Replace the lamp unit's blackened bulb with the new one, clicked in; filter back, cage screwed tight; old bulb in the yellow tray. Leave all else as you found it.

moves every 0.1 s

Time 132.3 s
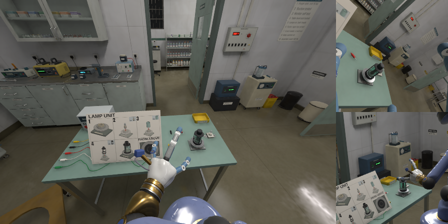C536 R507587316538507592588466467142t500418647i571541647m429541647e548537242

hold
R501499501501500506500t500506500i495497500m505497500
R503497503501501515500t500512500i490494500m510494500
R506495506502503525500t500511500i490494500m510494500
R508493508503505534500t500509499i491495499m509495499
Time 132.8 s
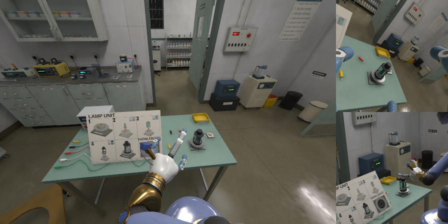C536 R508586318538515591593492463123t500430647i560535647m440535647e551538239

R510492509503506540500t500506500i491495500m509495500
R511492510504508544500t500505500i490495500m510495500
R511492510504511544500t500506500i490494500m510494500
R510491511503513544500t500507500i490494500m510494500
R510491511502515543500t500508500i490494500m510494500
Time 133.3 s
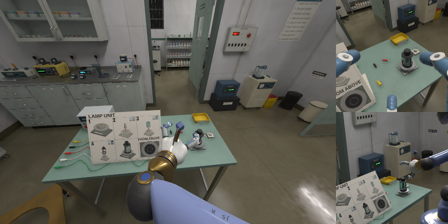C536 R513583324533540586559562449095t500440647i546527647m454527647e561543229

R510492510502517542500t500508500i490494500m510494500
R510493511502519541500t500508500i490494500m510494500
R511493511501521540500t500508500i490494500m510494500
R511493511501523539500t500509500i489494500m511494500
R511495511501525538500t500510500i495497500m505497500
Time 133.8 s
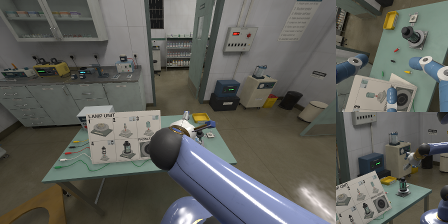C536 R519579329525561575478579443063t500453647i531518647m469518647e560545225

R510497511502527536500t500512500i495497500m505497500
R510499510502528535500t500512500
R510500510503529534500t500503500i495497499m505497499
R511502511503531533500t500511497i483491494m517490494
R511504511503532532500t500504500i499500500m500500499
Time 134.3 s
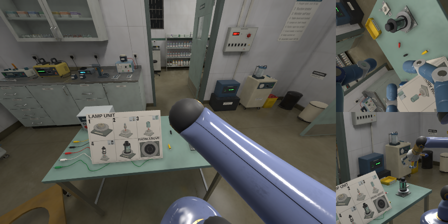C536 R524580335520574565412543478036t500468646i520512644m480512644e554543225

R510506510504532531500t500509498i493496498m507496498
R510507510505533530500t500499501i508505502m492505502
R510507510505534530500t500498501m494504502
R510508510505535529500i507504502
R510508510505536529500m497502501
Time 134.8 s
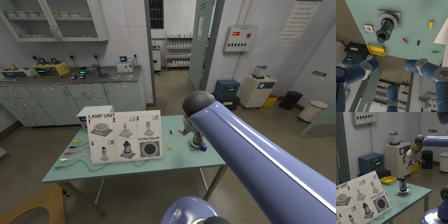C536 R529584340516579559410488541046t500468647i527516646m473516646e545541226

R510508510504536528500
R510508510504536528500
R510508510504536527500
R510508510503537527500
R510508510503537527500
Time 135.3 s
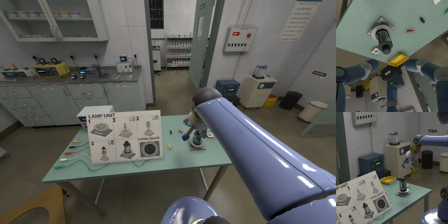C536 R534589345513584553472451583047t500468647i528516647m473516646e537539231

R510509510503537526500
R510509510503538525500
R510508510502539524500
R510508510502539524500
R510508510502539524500
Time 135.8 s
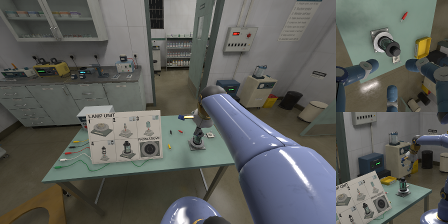C536 R539594351510587548555455570047t500468647i528516647m473516646e532537239

R510509510502539523500
R510509510501540523500
R510508510501540522500
R510508510501540522500
R510508510501541521500
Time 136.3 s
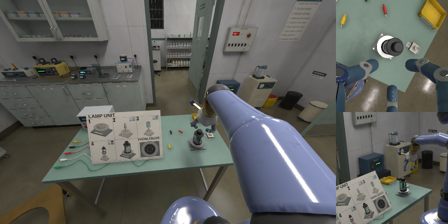C536 R544598356506590542599489507047t500468647i528516647m473516646e531535249

R510508510500541520500
R509510512498541519500
R509512514495541519500
R508517518490540516500
R506522523485537513500
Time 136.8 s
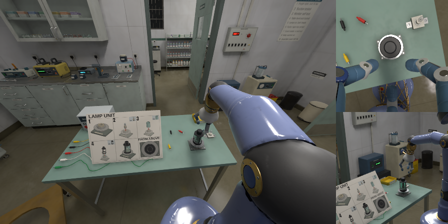C536 R549605364503596526575515436047t500468647i528516647m473516646e537534265

R504523524483531509500
R503521522483526506500
R502516516487519504500
R501512511491513502500
R501506506495507500500
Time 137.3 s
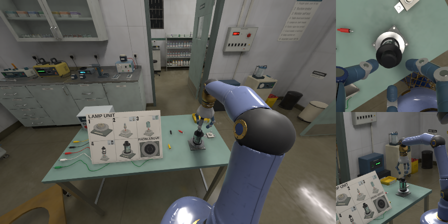C536 R550614372500600501545501411047t500468647i528516647m473516646e548541291

R500502503498503500500
hold
hold
R500504500500504500500
R499508500500509500500
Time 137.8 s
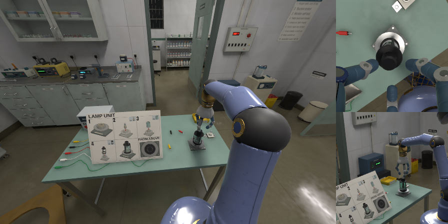C536 R550616373500600500540500408047t500468647i528516647m473516646e548542293

R498511501500514500500
R498513501500516500500
R499515501500515500500
R499516500500513500500t500503500i497498500m502499500
R499516500501508500500t500505500i495497500m504497500
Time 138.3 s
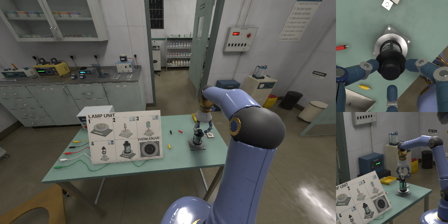C536 R549624373500600499515499401045t500470647i526515647m473516646e548543295

R500514500t500505500
R501508500t500505500i495497500m504497500
R500503500t500505500i495497500m504498500
Rt500505500i495497500m504498500
Rt500501500i495497500m504498500
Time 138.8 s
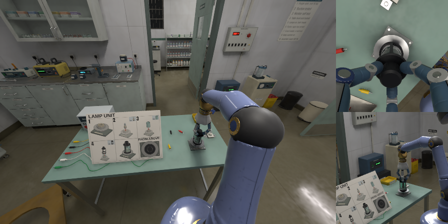C536 R549627373500600500514500401030t500476647i519511647m479512647e548543295

Ri495497500m504498500
Rt500502499i499499499m501500500
Rt500513495i487493493m512493494
Rt500523489i475486484m524486485
R500500500500499500500t500529484i467481475m532481476
R500499500500496500500i469481476m531481477
R500499500500491500500
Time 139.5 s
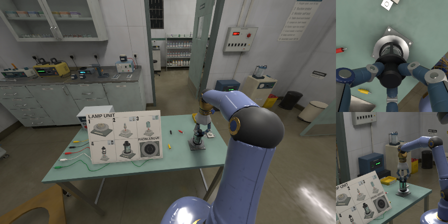C536 R549627373500600500516500401025t500478646i516510646m482511646e548543295

R500499500500483500500e506501500
R500499500500475500500t500527485i471481477
R500499500500467500500
R499499500499459500500i475478478m535487477
R498498499499452500500i477477479
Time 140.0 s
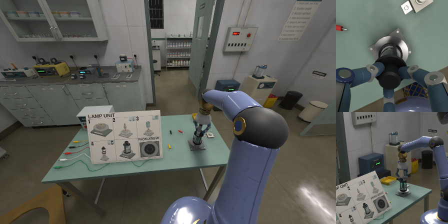C536 R549627373500600500562500422025t500478646i511512645m478507646e551543295

R498498499500448500500
R499499499500445501500i476477478m536487476
R499499500500445501500i473477477m534485477e511502500
R499499500500445500500
R499499500500446500500i471480477m531482478
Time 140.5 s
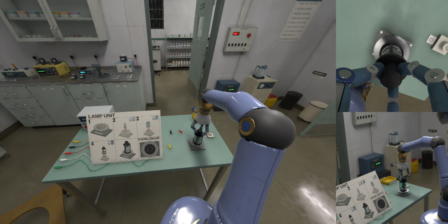C536 R549627374500600500599500510025t500478646i517509646m483512645e555544296

R499498500500446500500
R499498500500446500500e512504500
R499499500500446500500
R499498500500446500500i470480477m529481478
R499498499500446500500
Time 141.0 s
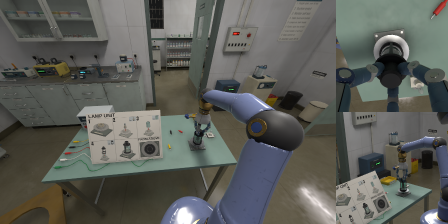C536 R549627374500600500544500590025t500478646i517509646m483512645e561546296

R499499499500446501500e515505501
R499498499500446500500
R500498499500446500500
R500498499500446500500e516507501
R500498499500446500500i470481477m529480478
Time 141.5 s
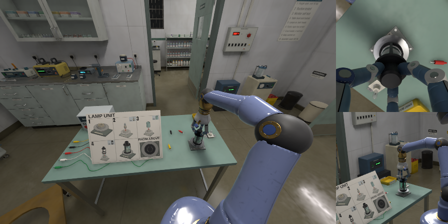C536 R548627373500600500447500585025t500478646i517509646m483512645e568549296

R500499499500446500500
R500498499501446500500e518511502
R501498499501446500500
R501499499500446500500
R501499499500446500500
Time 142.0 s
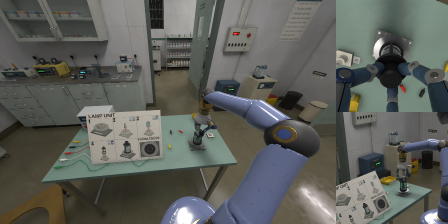C536 R548627373500600500400500499025t500478646i516509646m482511646e578555298

R501499499500447500500e518515505
R501499499500447500500
R501499500500446501500
R501499500500446500500
R501499500501446500500i470481477m529479477e515519507
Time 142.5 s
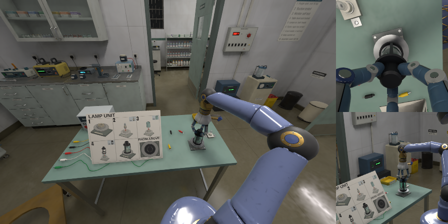C536 R549627373500600499447499415025t500478646i516509646m482511646e586563301

R501499500501446500500
R501499500500447501500
R500499500500455500500
R500499500500465500500e507513506
R500499500500480500500
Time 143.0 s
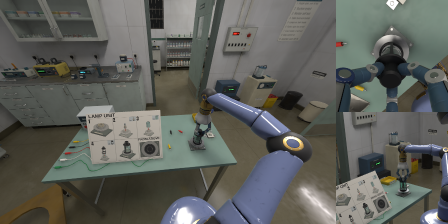C536 R549626373500600500532500405025t500478646i516509646m482511646e592572304

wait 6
R500498499
hold
hold
Rt500514494i484490491m516488491
R499498500500501500500t500501500i499500500m501500500
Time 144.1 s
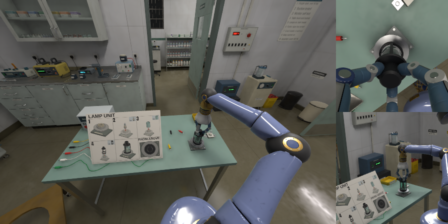C536 R549626373500600500537500407025t500478646i516509646m482511646e592573305

R499498500500504500500t500499500i501500500m499500500
R499499500500508500500t500499500i501501500m499501500
R500500500500517500500t500499499i501501499m499500499
R500499500500529500500t500498499i501501499m498500499
R500499500500541500500t500495500i506505500m494502500
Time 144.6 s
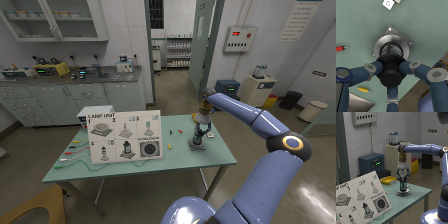C536 R549626373500600500511500401031t500475646i519511646m480512646e590569304

R499499500500548501500m493503500e491486494
R499500500500552501500m496502501
R500500500499553500500i502501500
R500499500499553500500i501500500
R500499500500552500500e486485494
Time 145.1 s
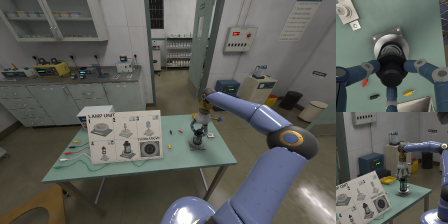C536 R549626373500600500425499434043t500471646i525515646m474515647e584560300

R500499499500552500500
R500499500499553500500
R500499500499553500500
R500500500500553500500e485488496
R500500500500553500500
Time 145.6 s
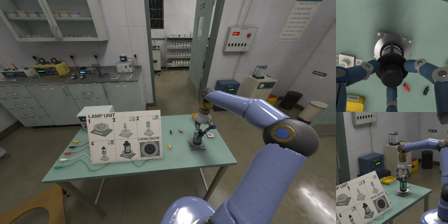C536 R549626373500600500404500527043t500471646i525515647m474515647e575553297

R500500500500552500500
R500499500500553500500
R500499499500553500500e486492498
R500499500500553500500
R501500500500552500500
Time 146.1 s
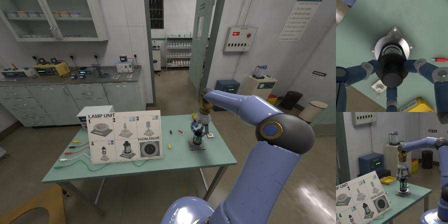C536 R549626373500600500470500595043t500471646i525515647m474515647e566548296

R500500500500552500500
R500500500500553500500
R500499500500553500500e490497500
R500499500500552500500
R500500500500552500500
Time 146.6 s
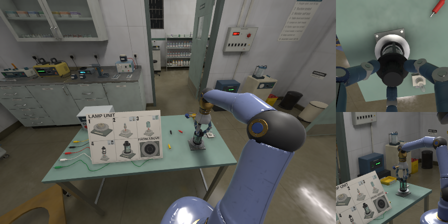C536 R549626373500600500563500577043t500471646i525515647m474515647e559545295

R500500500500553500500
R500500500500553500500
R500500500500553500500
R499499499500553500500e494498500
R500500499500553500500
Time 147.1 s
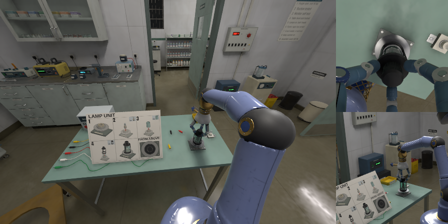C536 R548626373500600500599500489043t500471646i525515647m474515647e554544295

R501500500500553500500
R500500500500553500500t500503500i498499500m503499500
R500499500500553500500t500505500i496498500m505498500
R500500500500551499500
R500500500500545499500t500505500i496497500m504497500
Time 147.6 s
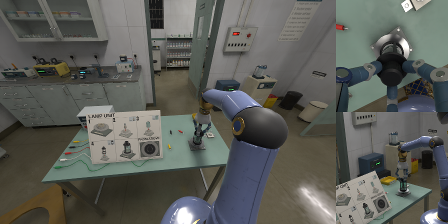C536 R549626373500600500546500411035t500475646i522513647m478513647e549543295

R500500500500535500500t500505500i496497500m504497500
R500500500500520500500t500502500i496497500m504497500
Rt500499500i498499500m505497500
Rt500502499m502499499
Rt500513495i486493493m514492493
Rt500522490i476487486m523487485
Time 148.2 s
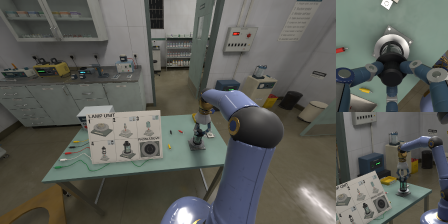C536 R549626373500600500514500401027t500478646i519510646m482510647e548543295

Rt500521490i475486485m524486485
hold
Ri477486486
hold
Ri476486485m523485485
hold
Rt500521489i475485484m524485484
R501500500500499500500t500522489m525484483
R501500500500497500500
R500500499500488500500
R500500499500473500500t500523488i474484482m527484482
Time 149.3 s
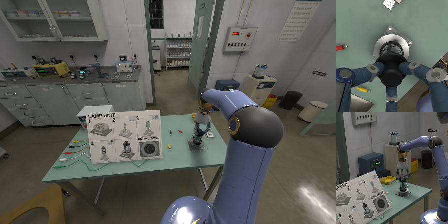C536 R549626373500600500522500402025t500479646i518511646m482510646e548543295

R500499499500460500500e509501500
R501499499499452500500t500525486i471482479m530483478
R501499499500449500500t500527485i469481477m531481477
R501499499500448500500
R501499499500447500500
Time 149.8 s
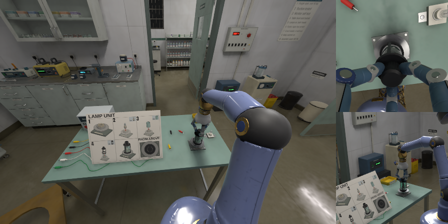C536 R549626373500600500589500454025t500479646i518510646m483510646e552543295

R501499500500447500500
R501499500500447500500
R501499500500447500500e512503500
R501499499500448500500
R501499499500448500500
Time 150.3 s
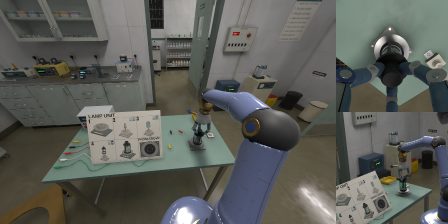C536 R549626373500600500587500549025t500479646i518510646m483510646e557544295

R500499500500447500500
R501499500500447500500
R501499500500447500500e514505501
R501499500500447500500
R501499500500448500500
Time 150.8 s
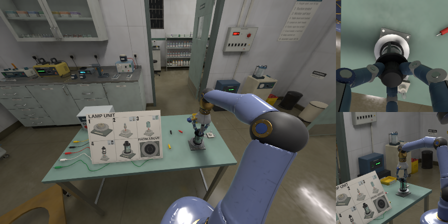C536 R549626373500600500506500600025t500479646i518510646m483510646e563547295

R500499500500448500500
R501499500500447500500e516507502
R501499500500447500500i470480477
R501499499500447500500
R500499499500447500500e517510502
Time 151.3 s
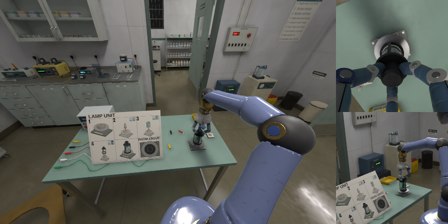C536 R549626373500600500420500560025t500479646i518511646m483510646e571550297

R500499500501447500500
R501499500500448500500
R501499499500448500500e518513504
R501499499500447500500
R501499499500447500500
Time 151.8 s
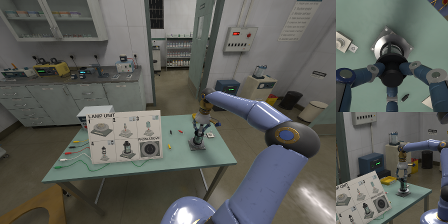C536 R549626373500600500406500467025t500480646i518511646m483510646e580557299

R500499500500447500500
R500500499500447500500e517518506
R501500499500448500500
R501500499500447500500
R500500499500447500500i471479477m531481476
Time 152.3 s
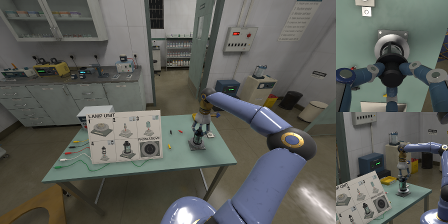C536 R549626373500600500476500403025t500479646i517511646m482510646e588565302

R501500499500452500500e511517507
R501500499500460500500
R501500499500472500500
R500500500500487500500
hold
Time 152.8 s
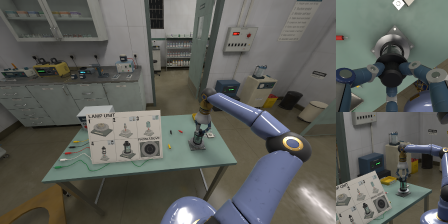C536 R549626373500600500538500407025t500479646i518510646m482510646e592571304

hold
Rt500521490i477484485m525485484
R500500499500502500500t500507497i492494496m509494496
R501500500500505500500t500499500i501500500m499500500
R501500500499508500500t500499500i501501500m499501500
R500500500499518500500t500499500i501501500m499501500
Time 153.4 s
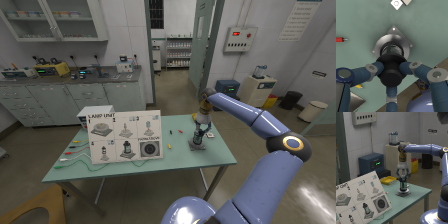C536 R549626373500600500532500405029t500477647i519511646m480511647e591571304

R500500500500530500500t500499500i501501500m499501500
R500500500500541500500t500495499i505503500m495502499e493488495
R500500500500549500500t500494499i505503500m493503499
R499499500500553500500t500496500m494503500
R499499500499554500500m497502501
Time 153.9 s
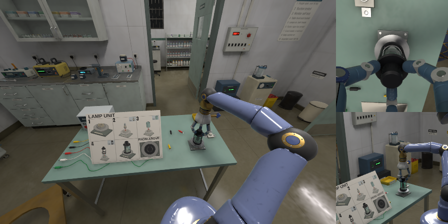C536 R549626373500600500456500410041t500471646i524514646m475514646e586563301

R500499500499555500500m500500501e486485495
R501499500500554500500i501501500m501500500
R501499500500553500500
R500500500500554500500
R499500500500554500500
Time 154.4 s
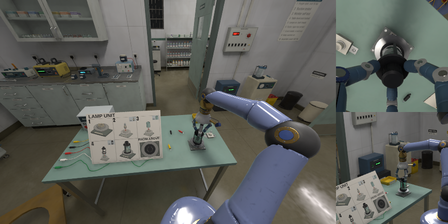C536 R549626373500600500401500490042t500471646i525515646m475515647e577555298

R500499500500554500500e484489497
R500499500499554500500
R500500500499554500500
R500499500500553500500
R500499500500554500500e486492497
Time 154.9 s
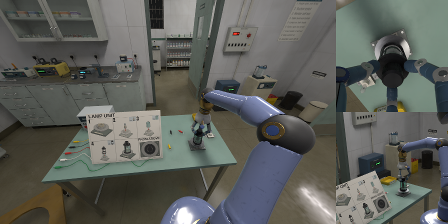C536 R549626373500600499439500579042t500471646i525515646m475515646e568549296

R500500500500554500500
R500500500500554500500
R500499500500553500500
R500500500500554500500e489496499
R500500500500554500500
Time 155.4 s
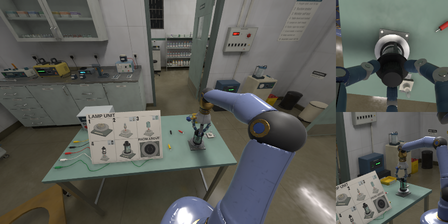C536 R549626373500600500535500594042t500471646i525515646m475515646e561546295

R500500499500553500500
R500499500500554500500
R500500500500554500500
R500500500500554500500e493499500
R500500500500554500500
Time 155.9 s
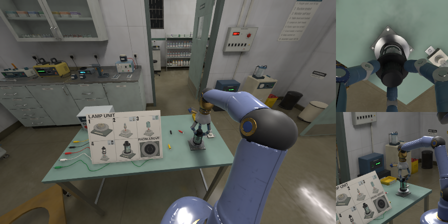C536 R549626373499600500598501520042t500471646i525515646m475515646e555544295

R501500500500554500500
R500500500499554500500t500503500i498499500m502499500
R500499499499554500500t500505500i497498500m504497500
R500499500500552499500i497498500
R500500500500545499500t500505500i497498500m504497500
